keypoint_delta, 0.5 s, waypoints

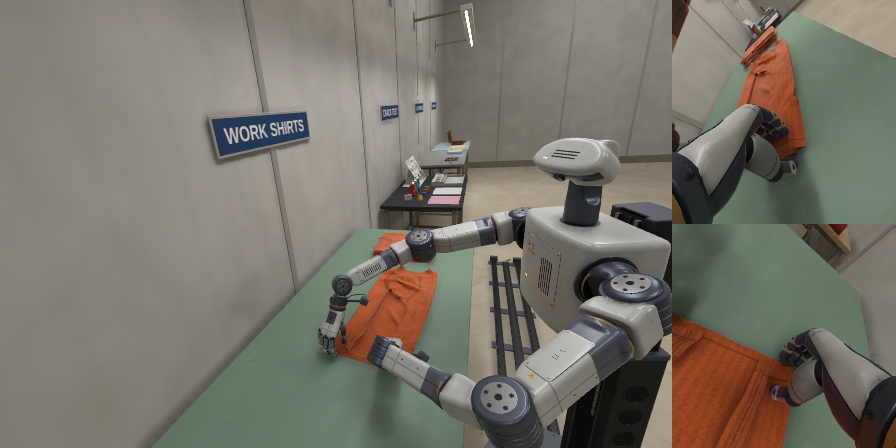R -76 773 882, 8 99 10, -58 13 -80, 44, tips 15 17 124, 21 76 125, 4 77 125, -12 77 121, -28 78 109. L 110 774 775, 5 99 16, -26 17 -95, 42, tips 15 -18 124, 21 -75 125, 4 -75 126, -13 -76 121, -28 -78 109. Base. Camera 795, -4 33 94, 99 11 0

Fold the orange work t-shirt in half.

R500505500497501496503499504t500503500i500498500m500498500r500498500l500497500 L500504501501500504498501496t500498500i500502500m500503500r500502500l500502500 B500500500
